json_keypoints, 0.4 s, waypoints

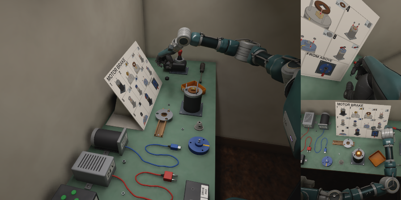R 611 -466 119, 0 1 -100, 95 -32 0, 11, tips 17 28 106, 18 66 108, 7 43 74, -10 40 66, -21 39 60. Base. Camera 387 578 682, 23 -77 -59, -96 -26 -4
{"arm": {"points": [610.8, -467.6, 239.0, 596.3, -461.3, 119.0, 626.0, -471.4, 119.0], "thumb": [17.4, 28.2, 106.3], "index": [17.8, 65.6, 108.0], "middle": [6.6, 43.4, 73.6], "ring": [-9.8, 40.2, 66.0], "little": [-21.2, 38.9, 59.5]}, "base": [0.0, 0.0, 0.000]}

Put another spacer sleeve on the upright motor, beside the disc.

{"arm": {"points": [669.6, -543.6, 168.7, 657.2, -533.9, 48.7, 682.5, -553.0, 48.7], "thumb": [17.3, 28.2, 106.3], "middle": [6.6, 43.6, 73.4], "ring": [-9.8, 40.4, 65.3], "little": [-21.3, 39.3, 59.2]}, "base": [0.0, 0.2, 0.000]}
